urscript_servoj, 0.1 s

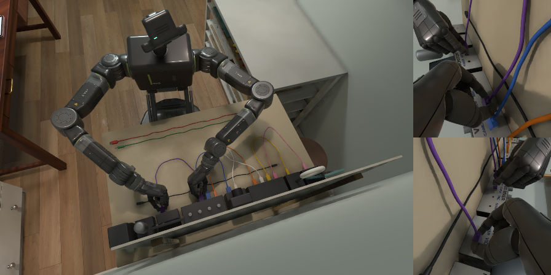R joints 107 33 -99 79 109 -24 -81, 717 -65 37, 77 11 -63, -14 99 1, 5, tips 18 33 124, 15 62 125, 6 45 63, -10 43 56, -22 42 50. L joints 114 39 -108 96 56 -25 -16, 685 100 35, 77 12 -63, -14 99 1, 5, tips 23 -32 124, 16 -60 126, 6 -44 70, -10 -40 62, -22 -39 56. Torso joints 130. Base. Camera 863 45 997, -42 12 -90, 15 99 6
servoj([1.8722, 0.5842, -1.7284, 1.3760, 1.9101, -0.4145, -1.4222]) # right
rq_move(242) # right
set_thumb([0.018, 0.033, 0.124]) # right
set_index([0.015, 0.062, 0.125]) # right
set_middle([0.006, 0.045, 0.063]) # right
set_ring([-0.010, 0.043, 0.056]) # right
set_little([-0.022, 0.042, 0.050]) # right
servoj([1.9982, 0.6748, -1.8883, 1.6669, 0.9771, -0.4431, -0.2860]) # left
rq_move(242) # left
set_thumb([0.023, -0.032, 0.124]) # left
set_index([0.016, -0.060, 0.126]) # left
set_middle([0.006, -0.044, 0.070]) # left
set_ring([-0.010, -0.040, 0.062]) # left
set_little([-0.022, -0.039, 0.056]) # left
set_torso([0.130])
set_base([0.000, 0.000, 0.0000])

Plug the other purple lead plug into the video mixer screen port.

servoj([1.8622, 0.5728, -1.7175, 1.3479, 1.9172, -0.4146, -1.4414]) # right
rq_move(255) # right
set_thumb([0.018, 0.062, 0.112]) # right
set_index([0.021, 0.034, 0.113]) # right
set_middle([0.006, 0.045, 0.064]) # right
set_ring([-0.011, 0.044, 0.055]) # right
set_little([-0.022, 0.042, 0.051]) # right
servoj([1.9941, 0.6738, -1.8942, 1.6425, 0.9815, -0.4114, -0.3113]) # left
rq_move(255) # left
set_thumb([0.016, -0.041, 0.122]) # left
set_index([0.017, -0.051, 0.123]) # left
set_middle([0.006, -0.043, 0.070]) # left
set_ring([-0.010, -0.040, 0.063]) # left
set_little([-0.021, -0.039, 0.056]) # left
set_base([0.000, 0.000, 0.0004])
